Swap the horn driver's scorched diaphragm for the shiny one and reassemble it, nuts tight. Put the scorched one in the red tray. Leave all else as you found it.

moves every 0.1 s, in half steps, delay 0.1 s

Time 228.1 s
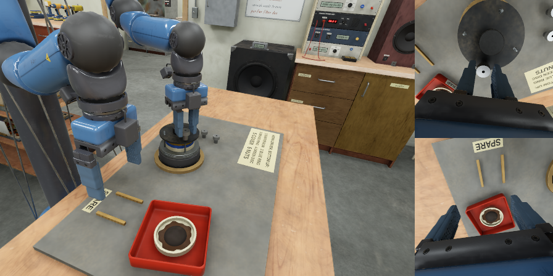C531 R465574334500600500534500594094e403538379 L493578386500600500572500569030e443514448

L499500502500386500500
L499500502500386500500
L500500500499384502500
L500498500499384502500
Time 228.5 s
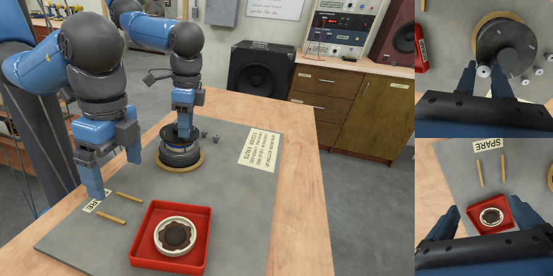C531 R465574334500600500534500594094e403538379 L493579386500600500492500600030e443514448

L500498500500384500500
L500500500500384500500
L500500500500384500500
L500500500500384500500
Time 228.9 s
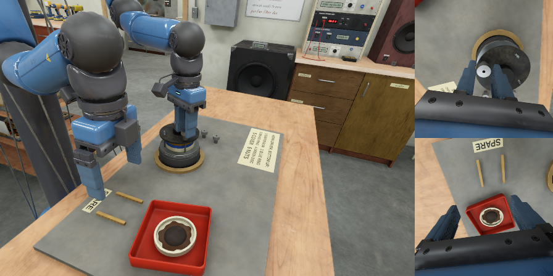C531 R465574334500600500534500594094e403538379 L493579386500600500417500556030e443514448

L500500500500384500500
L499498502500384500500
L499498502500394500469
L500500500500434500500
